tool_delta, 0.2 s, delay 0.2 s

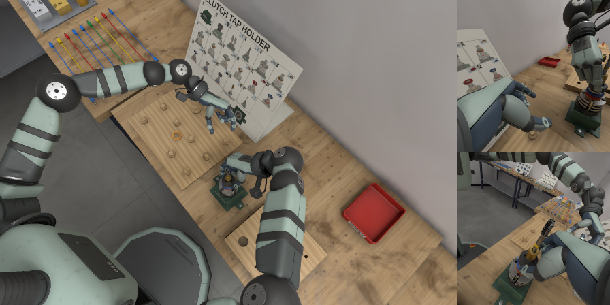R -20 710 207, -33 89 -33, -70 0 71, 17, tips 13 19 104, 12 59 105, 6 38 52, -9 36 47. L -39 711 366, 9 71 -70, -99 0 -14, 32, tips 13 -9 105, 13 -70 105, 5 -37 62, -9 -34 56. Base. Camera 847, -3 93 38, 100 3 0

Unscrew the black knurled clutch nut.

R500499499495500510499t500499500i500501500m500500500r500500500 L500500500500500500501t500500500i499500500m500500500r500500500 B500500500
